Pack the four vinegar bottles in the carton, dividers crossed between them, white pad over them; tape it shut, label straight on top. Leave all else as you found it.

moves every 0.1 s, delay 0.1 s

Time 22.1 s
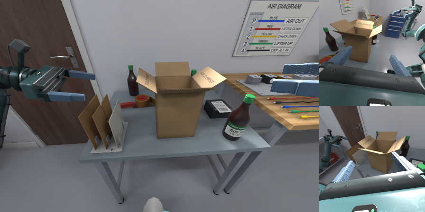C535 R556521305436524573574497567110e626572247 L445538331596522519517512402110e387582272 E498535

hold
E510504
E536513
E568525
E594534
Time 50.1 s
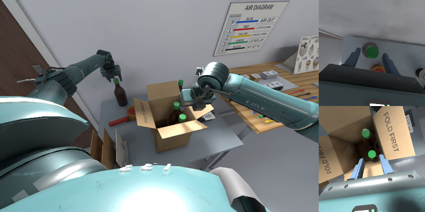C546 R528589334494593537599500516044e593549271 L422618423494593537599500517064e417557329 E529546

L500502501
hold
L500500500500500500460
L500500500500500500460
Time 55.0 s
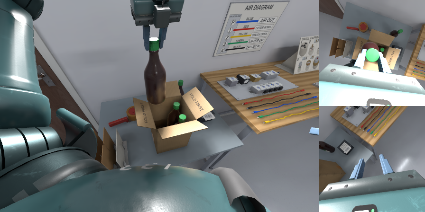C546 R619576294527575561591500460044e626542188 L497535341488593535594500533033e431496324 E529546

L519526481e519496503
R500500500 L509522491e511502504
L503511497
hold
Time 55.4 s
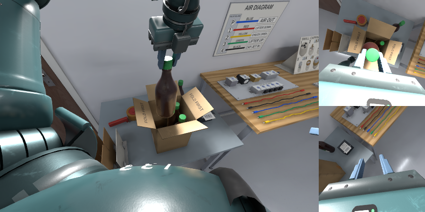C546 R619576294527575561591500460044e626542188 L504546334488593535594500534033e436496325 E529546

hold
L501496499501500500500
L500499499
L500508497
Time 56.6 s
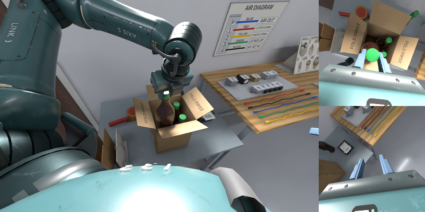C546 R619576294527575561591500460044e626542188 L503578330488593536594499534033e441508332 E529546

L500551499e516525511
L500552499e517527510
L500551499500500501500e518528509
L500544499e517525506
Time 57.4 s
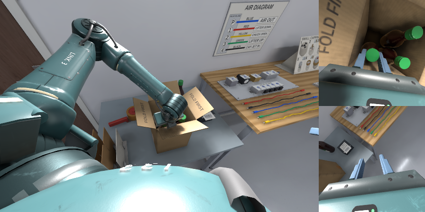C546 R619576294527575561591500460044e626542188 L503617330487593536594500534033e451529339 E529546

Le498507501
hold
hold
hold
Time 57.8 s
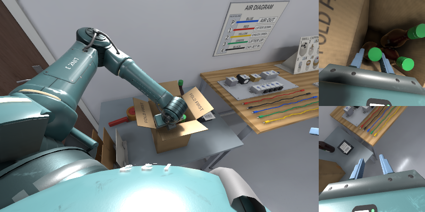C546 R619576294527575561591500460044e626542188 L503618330487593535594500534044e451531339 E529546

L500491498
L500480497
L501468496
L501461495e494476496
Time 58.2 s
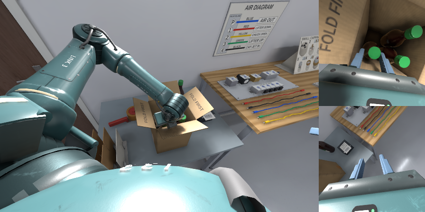C546 R619576294527575561591500460044e626542188 L503611329487593536594500534044e449527339 E529546

L502455494e493472495
L502452495e490472494
L501451496499500500500e489474492
L500454497e489476492
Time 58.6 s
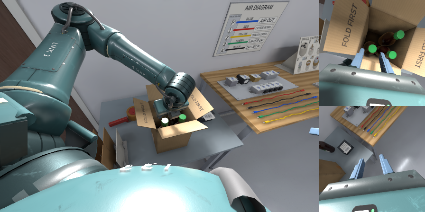C546 R619576294527575561591500460044e626542188 L504591327487593535594500534044e445515336 E529546

L500464498
L501475500
L500487501
hold
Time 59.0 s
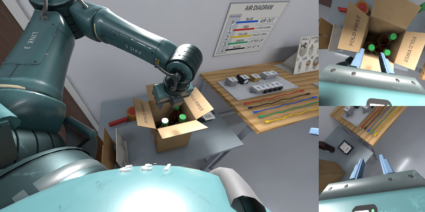C546 R619576294527575561591500460044e626542188 L504579327487593535594500534044e443510334 E529546

hold
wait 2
E498500
E482505
E454513
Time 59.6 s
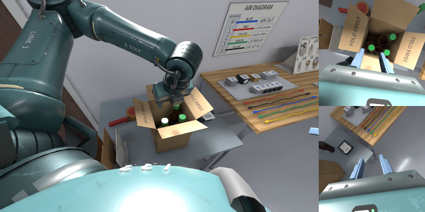C547 R618576296526575561592500461044e626542190 L502579327487593535594500535044e441510333 E528546

E426520
E413523
E424520
E452513
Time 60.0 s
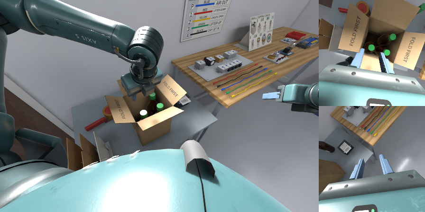C552 R591574331505575566600500492044e632541234 L471577324476593529578500563044e412508311 E509551

hold
hold
hold
hold
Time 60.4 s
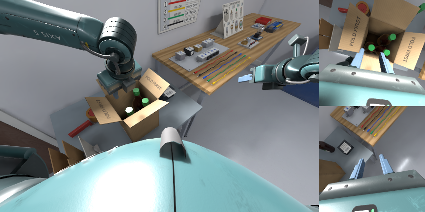C553 R583574339500575567600500500044e632540245 L464577322474593527572500569044e405508304 E505552

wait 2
B500499501
B500497508
B501494519
B502489531
B503485541
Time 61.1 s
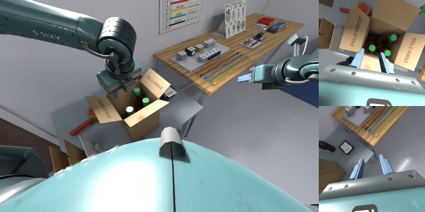C553 R583574339500574567600500500044e632540247 L464577322474593527572500569044e405508303 E505552

L501500500 B504482551
B504479560
B505476567
B506475573
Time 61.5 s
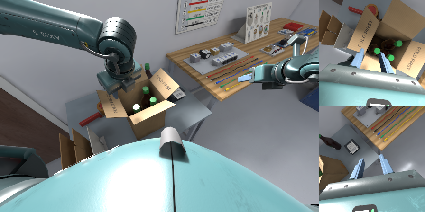C553 R583574339500575567600500500044e633540249 L464577322474593527572500569044e405508302 E505552

B506474577
B506473579
B506472579
B506473578
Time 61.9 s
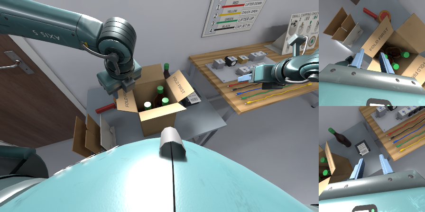C553 R583574339500575567600500500044e633540249 L464577322474593527572500569044e405508301 E505552

B506474573
B505476568
B505479562
B504482554
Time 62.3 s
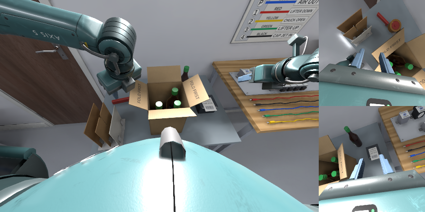C553 R583574339500575567600500500044e632540248 L464577322474593527572500569044e405508302 E505552

B503485543
R500500500 B502488533
B501492522
B500497510
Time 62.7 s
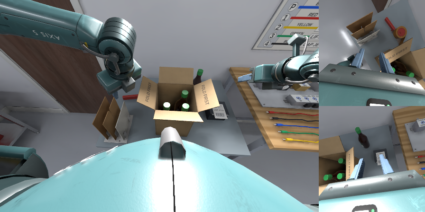C553 R583574339500575567600500500044e632540246 L464577322474593527572500569044e405508303 E505552

hold
hold
hold
hold
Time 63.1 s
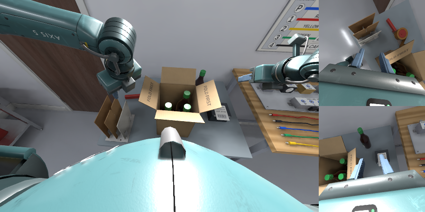C553 R583574339500575567600500500044e632540245 L464577322474593527572500569044e406508304 E505552

R498504509500499500520 L495499505502504501500
R495509519 L488499511504509501500
R492515530500498500500 L482499516505514502500
R490518539500497500500 L480498519506516502500
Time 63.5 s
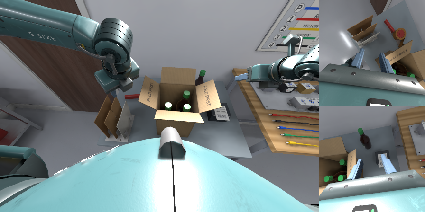C553 R581577344499575567600500501062e630543252 L461577325476591533578499562044e400509301 E505552

R489520543500496500500 L479497520506517503500
R489521544500496500500 L479497520507517503500
R489521543501497500500 L479498519507517502500
R488521543501497500500e480509534 L480498519506517502500
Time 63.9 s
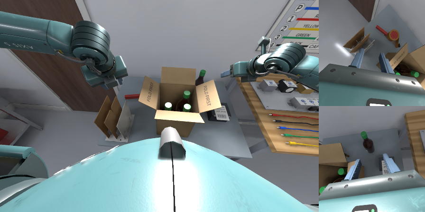C553 R577585363495575566600500507064e623549267 L452576334483587546591496540044e388513292 E505552

R488521544500497500500e478509533 L480497519506517503500
R490521545501497500500 L479497519507517503500
R491524542501497500500 L479498519507517502500
R492525537 L480498519506517502500
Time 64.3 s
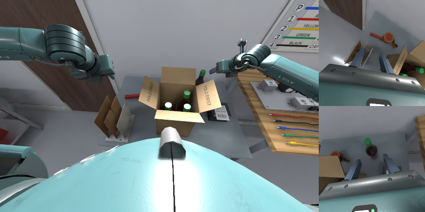C553 R572594382492574566599500512064e613554281 L444575342494582557599496515044e377520281 E505552

R494521528500499500500 L481498518506517503500
R497516518 L481498517506516503500
R500509509 L483498515506514502500
L487498511505511501500
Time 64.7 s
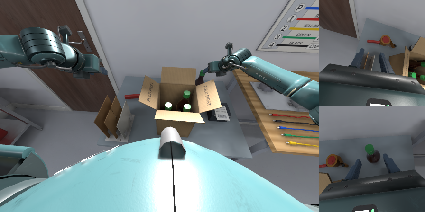C553 R569602392491575566599500514064e606557287 L436574350507576564600499491044e370526270 E505552

R500500500 L493499506502506501500
hold
hold
hold
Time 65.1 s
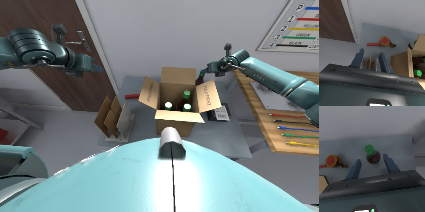C553 R569603393491575566599500513064e606557287 L433574352511574566599500483044e369528268 E505552

R499505505
R497510511
R495515515
R495516517
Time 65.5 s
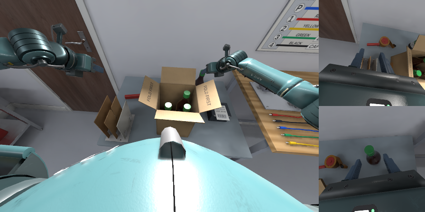C553 R569605396491575566599500513064e602558290 L433574352511574566599500483044e369528268 E505552

R495517518
R496517518
R496515515
R497512512
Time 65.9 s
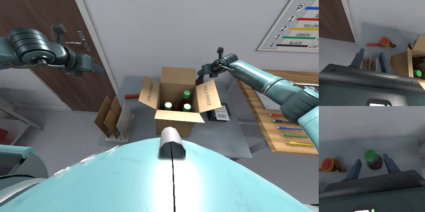C553 R567612403491575566599500514064e592561296 L433574352511574566599500483044e369528268 E505552

hold
R500502502
hold
R500500500500500500460
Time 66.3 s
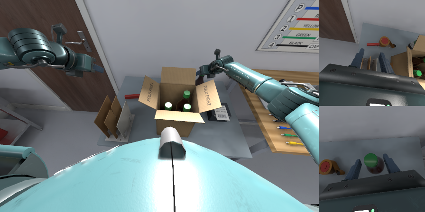C553 R566615406491574566599500514064e589562297 L433573352511574566599500483044e369528268 E505552

R499500500500500500460
R500500500500500500460
R500500500500500500460
R500500500500500500460
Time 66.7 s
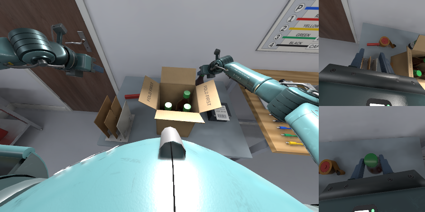C553 R566615406491574566599500514033e589562297 L433574352511574566599500483044e369528268 E505552

R500500500500500500467
hold
hold
R500488500 L501509495497500500484e502496502
R500475500 L502520489493499501500
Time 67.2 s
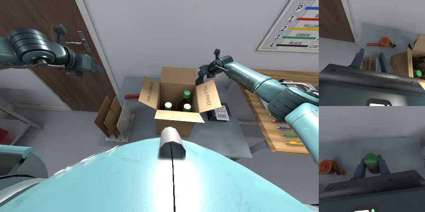C553 R566615406491574566599500514033e590561297 L433574352511575566599500483044e369527268 E505552

R499454502 L504530482489497501500
R497438501 L504538476485496502500
R497434500 L504543474484497502500
R497436499 L505544476484497502500
